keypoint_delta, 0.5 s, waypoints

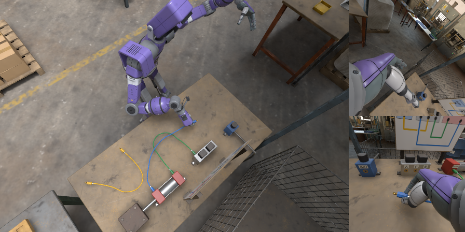R 211 1320 530, 45 88 15, 32 0 -95, 3, tips 15 34 124, 17 59 125, 7 45 63, -10 43 56. L 494 891 996, -8 45 -89, -94 -33 -9, 96, tips 15 12 123, 21 -106 124, 4 -106 125, -13 -107 122. Base. Camera 1404, 6 92 40, 100 -6 0

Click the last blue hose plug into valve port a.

R498500498501500497499500506t502515495i501486495m500500500r500500500 L497499498500500500500500500 B503509500
